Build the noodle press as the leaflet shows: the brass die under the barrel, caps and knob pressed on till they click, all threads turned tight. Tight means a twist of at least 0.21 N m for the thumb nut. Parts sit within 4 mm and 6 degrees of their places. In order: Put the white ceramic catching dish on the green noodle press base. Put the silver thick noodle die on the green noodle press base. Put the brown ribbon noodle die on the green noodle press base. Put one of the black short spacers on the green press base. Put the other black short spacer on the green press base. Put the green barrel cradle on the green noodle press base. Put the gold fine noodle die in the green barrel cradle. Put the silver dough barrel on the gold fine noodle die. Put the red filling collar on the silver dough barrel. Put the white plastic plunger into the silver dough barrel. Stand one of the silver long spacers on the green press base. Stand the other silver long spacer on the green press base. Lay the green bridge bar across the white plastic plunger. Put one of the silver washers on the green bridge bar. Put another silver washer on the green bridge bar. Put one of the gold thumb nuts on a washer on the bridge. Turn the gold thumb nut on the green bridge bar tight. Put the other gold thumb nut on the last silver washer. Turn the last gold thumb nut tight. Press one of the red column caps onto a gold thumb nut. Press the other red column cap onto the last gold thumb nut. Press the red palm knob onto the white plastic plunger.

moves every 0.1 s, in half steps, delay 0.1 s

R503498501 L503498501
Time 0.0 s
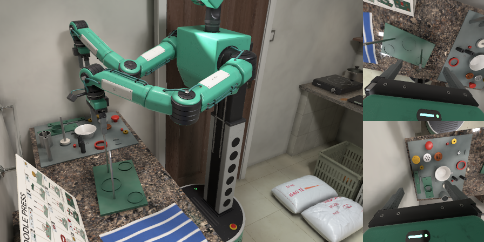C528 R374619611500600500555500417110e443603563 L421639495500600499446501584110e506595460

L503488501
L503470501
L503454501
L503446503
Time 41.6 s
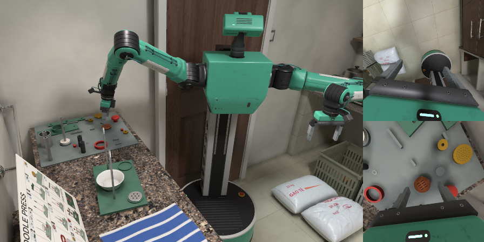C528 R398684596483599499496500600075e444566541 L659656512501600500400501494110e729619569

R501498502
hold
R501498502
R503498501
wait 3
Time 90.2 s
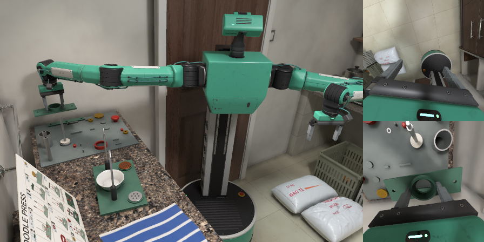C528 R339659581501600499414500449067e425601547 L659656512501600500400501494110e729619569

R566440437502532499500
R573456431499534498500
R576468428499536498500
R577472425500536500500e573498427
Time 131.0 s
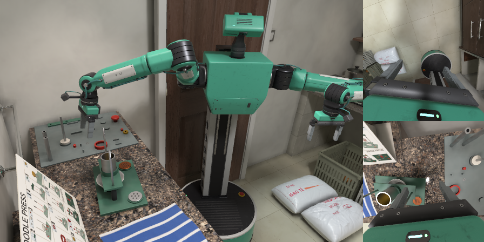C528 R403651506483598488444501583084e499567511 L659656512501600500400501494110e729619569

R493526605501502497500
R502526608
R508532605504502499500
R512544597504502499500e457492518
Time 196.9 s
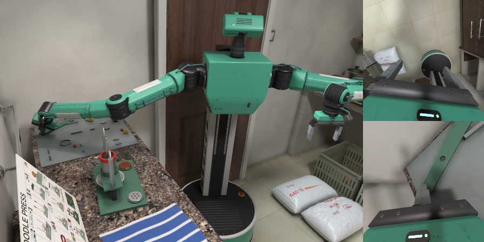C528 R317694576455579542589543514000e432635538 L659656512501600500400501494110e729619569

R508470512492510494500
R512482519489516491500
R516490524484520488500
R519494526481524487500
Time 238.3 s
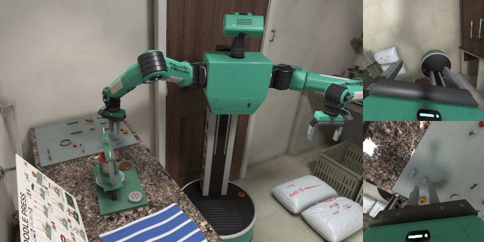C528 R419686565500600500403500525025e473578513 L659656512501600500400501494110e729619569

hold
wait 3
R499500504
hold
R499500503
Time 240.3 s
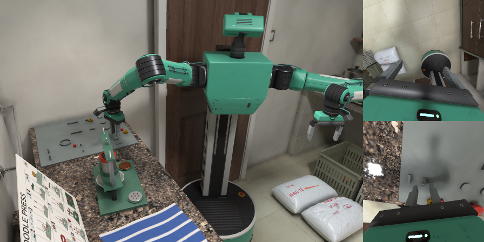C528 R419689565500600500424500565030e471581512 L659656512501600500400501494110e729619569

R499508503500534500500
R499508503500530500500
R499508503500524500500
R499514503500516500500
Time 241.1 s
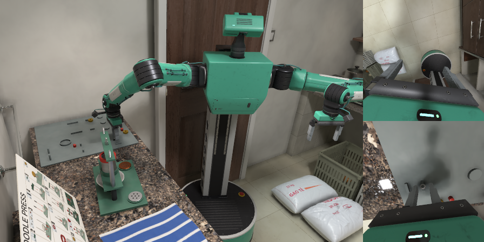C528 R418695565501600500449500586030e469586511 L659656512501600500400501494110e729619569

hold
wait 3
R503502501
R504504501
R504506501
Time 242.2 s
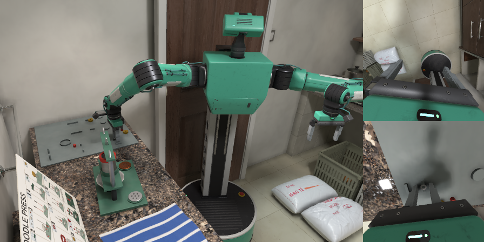C528 R419697565501600500449500586030e469587511 L659656512501600500400501494110e729619569

R501508502
R501498502
hold
hold
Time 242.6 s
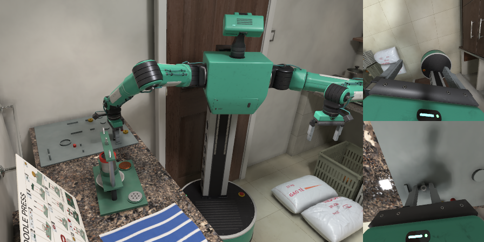C528 R419697565501600500449500586030e468587511 L659656512501600500400501494110e729619569

hold
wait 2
R499494503
R499490503
R501492502
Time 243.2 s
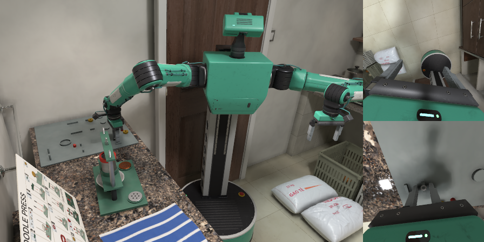C528 R419697565501600500449500586030e469587511 L659656512501600500400501494110e729619569

hold
hold
hold
R501500502500500500497
hold
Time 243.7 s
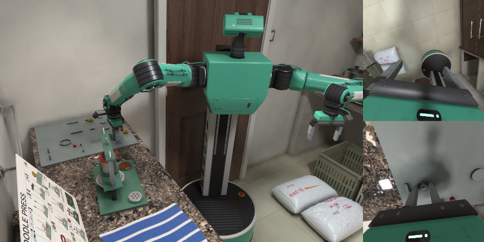C528 R419696565501600500449500586030e469586511 L659656512501600500400501494110e729619569

R501498502500500500497
hold
R501498502500500500497
hold
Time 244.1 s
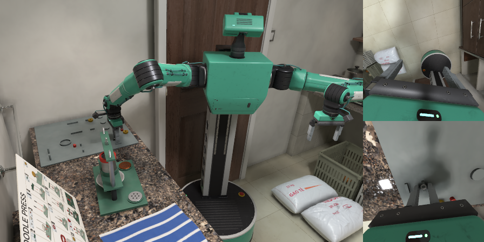C528 R419696565501600500449500586024e469586511 L659656512501600500400501494110e729619569

R499500503498500501497
hold
R501498502500500500497
R501498502
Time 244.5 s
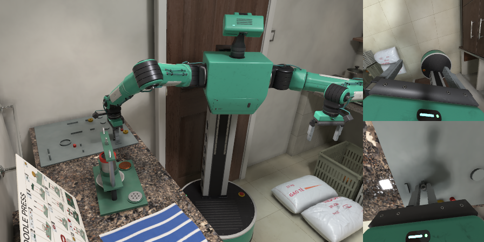C528 R419696565500600500449501586018e469586511 L659656512501600500400501494110e729619569

R501500502500500500497
hold
hold
hold
R501478502
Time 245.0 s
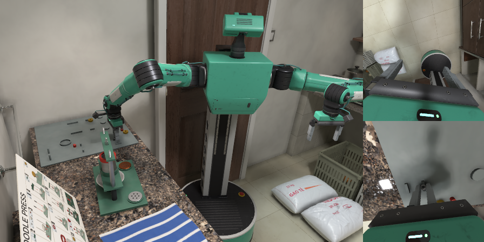C528 R419696565500600500449500586016e469586511 L659656512501600500400501494110e729619569

R503458497
R515446483500502500500
R531440465
R545438448500504500500
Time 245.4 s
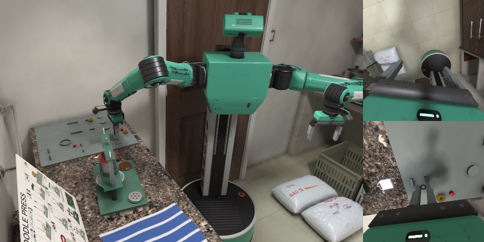C528 R422685561500600500450500587016e479580509 L659656512501600500400501494110e729619569

R552438438
R552440431500504500500
R549438428500504500500
R544438426500504500500
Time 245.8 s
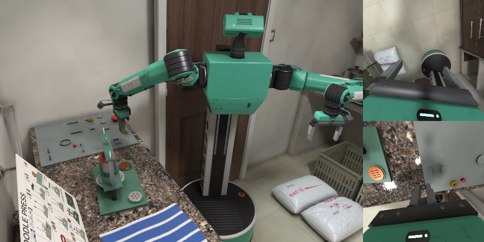C528 R432674548500600500453500588016e498574507 L659657512501600500400501494110e729619569

R536438422499504498500
R527440420499504498500
R520440418499504498500
R515442414499504498500
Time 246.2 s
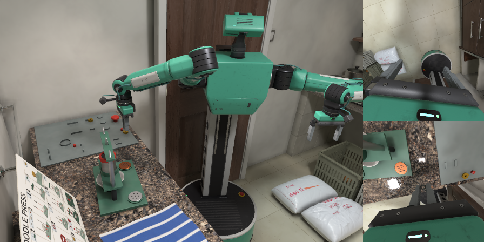C528 R440660530500600501455499590016e521571508 L659657512501600500400501494110e729619569

R510442411500504500500e545496511
R505444410498504501500
R500446408497504499500
R498450406499504498500
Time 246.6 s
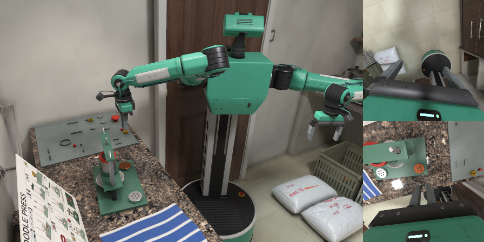C528 R443647510500600500458500591016e532570511 L659657512501600500400501494110e729619569

R496452407
R496452407498502501500
R493454406498504501500
R493456404497504499500
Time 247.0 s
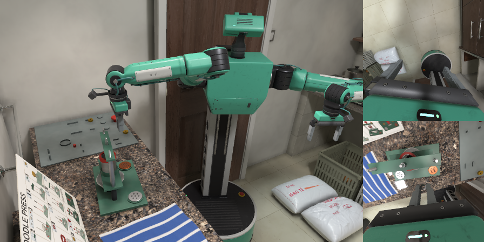C528 R443636489500600501460499592016e532571510 L659657512501600500400501494110e729619569

R490460402e463504490
R490470401499502498500e459508490
R490482402500504500500
R491508419498504501500
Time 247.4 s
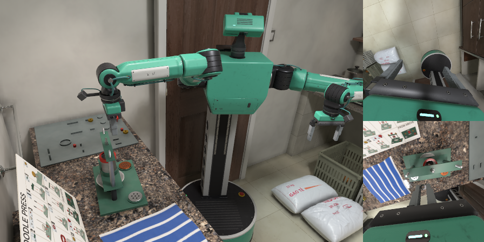C528 R441628467501600502463499593016e525573508 L659657512501600500400501494110e729619569

R494532441
R496542468
R496536489
R498520501
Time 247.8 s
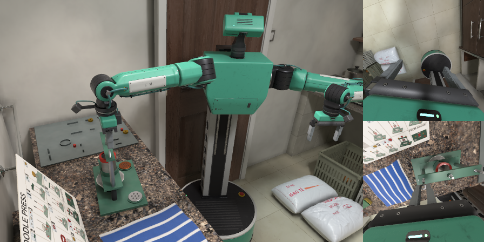C528 R440635456500600501464499593016e519579504 L659657512501600500400501494110e729619569

hold
R499500503
hold
hold
hold
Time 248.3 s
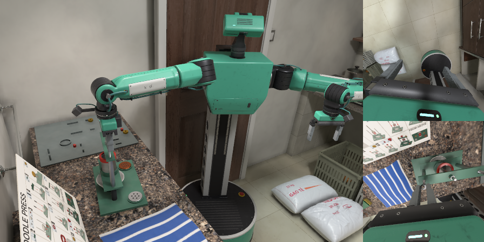C528 R440636456500600501464500593016e519580504 L659657512501600500400501494110e729619569

hold
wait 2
R497500505
R496504508
R498506507
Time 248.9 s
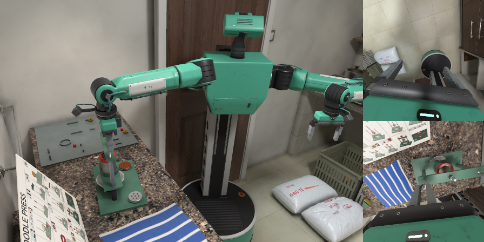C528 R440637456500600501464500593016e519580504 L659657512501600500400501494110e729619569

R499508504
R499508503
R497508503
R497508503
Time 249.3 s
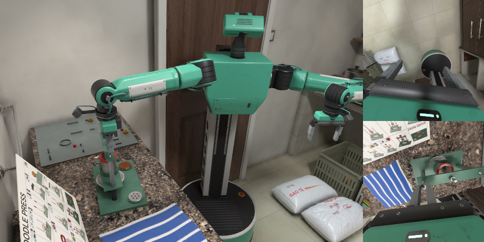C528 R440638456500600501464500593016e520581504 L659657512501600500400501494110e729619569

R499508503
R499510503
R499510503
R499508503
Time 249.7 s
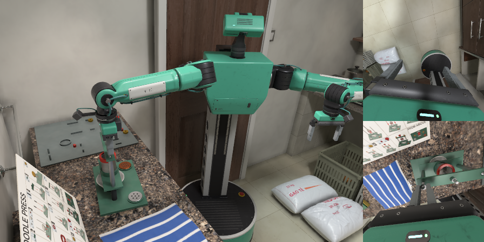C528 R440641456500600501464500593016e520582503 L659657512501600500400501494110e729619569

R499508504
R499508504
R499498503
hold
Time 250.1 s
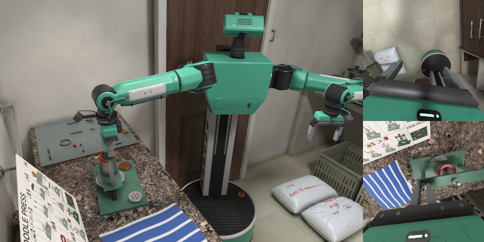C528 R440643456500600500464500593016e520583503 L659657512501600500400501494110e729619569

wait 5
R499500503
R499502503
hold
R499502503
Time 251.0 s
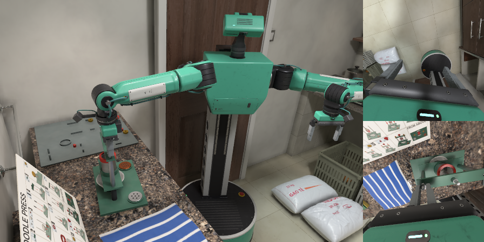C528 R440642456500600501464500593016e520582503 L659657512501600500400501494110e729619569

hold
hold
R499500503
R499502503
R499506504
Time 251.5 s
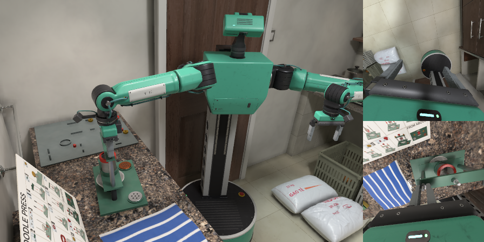C528 R440643456500600501464500593016e520583503 L659657512501600500400501494110e729619569

R499508504
R499498503
hold
hold
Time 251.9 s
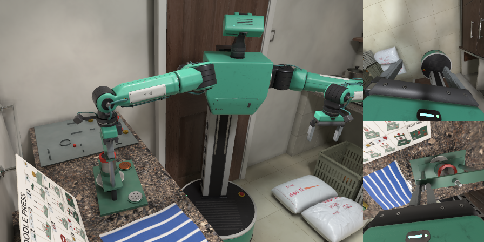C528 R440644456500600500464500593016e520583503 L659657512501600500400501494110e729619569

hold
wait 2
R497502503
R497506503
R499506504
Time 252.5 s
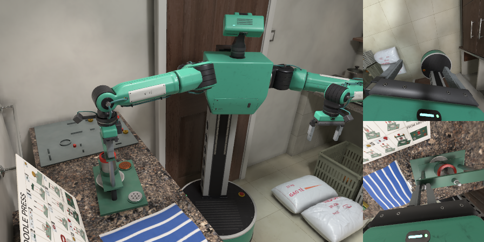C528 R440644456500600500464500593016e520583503 L659657512501600500400501494110e729619569

R499506504
hold
hold
hold
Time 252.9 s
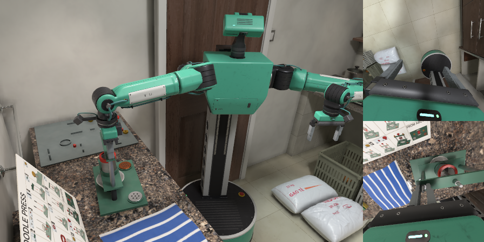C528 R440645456500600500464500593016e520584503 L659657512501600500400501494110e729619569

R499500503500500500540
R499500503500500500540
R499498503500500500540
R499498503500500500540
R499498503500500500526
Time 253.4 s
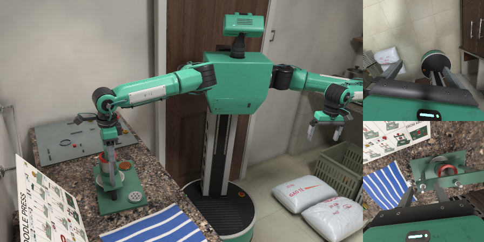C528 R440645456500600500464500593064e520584503 L659656512501600500400501494110e729619569

hold
R499488503
R499472503
R495450506
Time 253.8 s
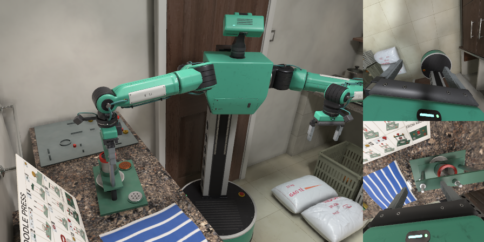C528 R440644456500600501464500593090e520583503 L659657512501600500400501494110e729619569

R490432509
R471436522499500503500
R444460543497498505500
R425492555496496508500
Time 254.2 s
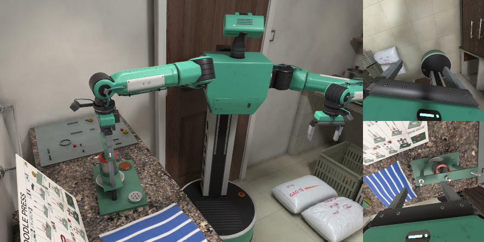C528 R437632459499600500464499593090e518578505 L659657512501600500400501494110e729619569

R422524558498498507500
R421542556498498507500
R423550556496496508500
R424550557497496509500e459512496
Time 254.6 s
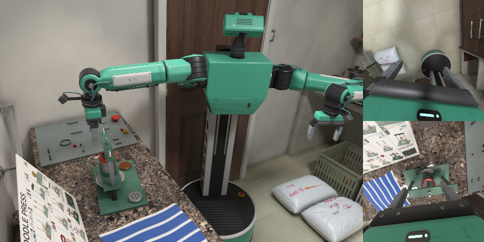C528 R419636472493600497462500592090e508579504 L659656512501600500400501494110e729619569

R424548557497498509500
R426548557496498508500
R426550559496498508500
R424548557497498509500
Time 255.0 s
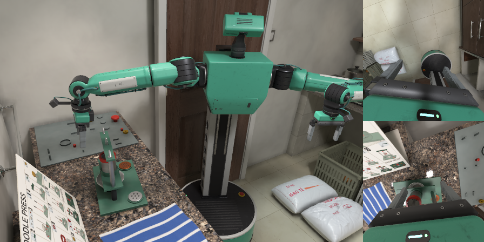C528 R402648483488599494460500591090e497581504 L659656512501600500400501494110e729619569

R424548557497498509500
R426548557496496508500
R426548557496496508500
R426548557497498509500
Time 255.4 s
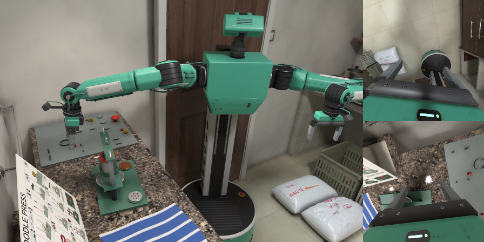C528 R388657494483598492458500591090e487584505 L659657512501600500400501494110e729619569

R426548557497498509500
R426546557496498508500
R428546556496498508500
R428546556496498508500
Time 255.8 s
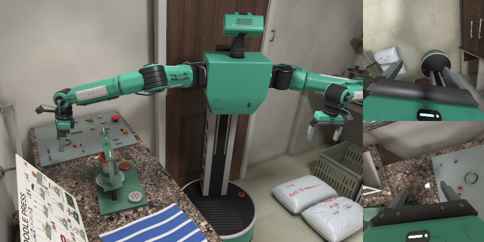C528 R369670507477597489456500590090e468591510 L659656512501600500400501494110e729619569

R427546554497496509500
R434542550496496508500
R443536545496498508500
R454528535
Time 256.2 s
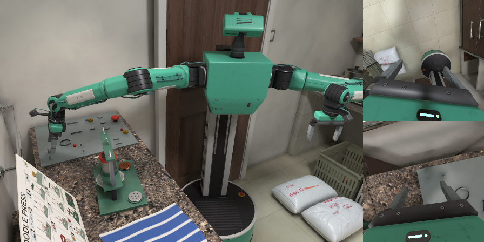C528 R355679517473595486454500589090e456596515 L659656512501600500400501494110e729619569

R467520527497500505500
R481510519
R494502508
hold
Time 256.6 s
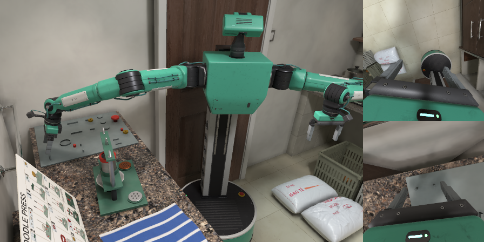C528 R347684523470594484453500588090e449599520 L659656512501600500400501494110e729619569

hold
hold
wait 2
R503496503
hold
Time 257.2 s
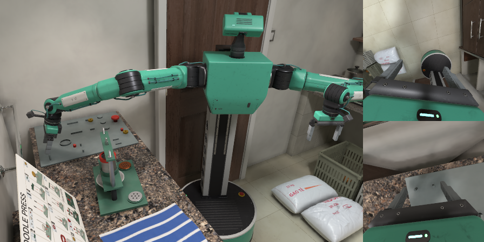C528 R347685523470594484453500589090e449599520 L659656512501600500400501494110e729619569

hold
hold
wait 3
R503510503500496500496
R506524505500494500500
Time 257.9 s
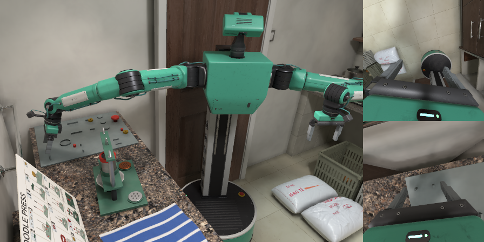C528 R347685523470594484453500588090e449599520 L659656512501600500400501494110e729619569

R504536505
R504540505500498500500
R503534503
R503524503
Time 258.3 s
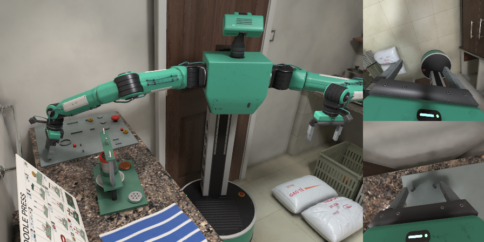C528 R348693523471594484451500587086e447603520 L659656512501600500400501494110e729619569

R503510503
hold
R501498502
hold
R501498502498500501460
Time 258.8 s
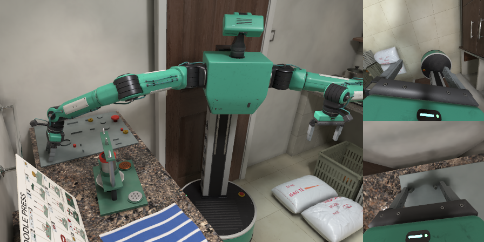C528 R348696523471594483451500587086e447604521 L659656512501600500400501494110e729619569

R503496501498500501460
R503496501500500500460
R503496501500500500490
R501496502500500500490
R501496502500500500490
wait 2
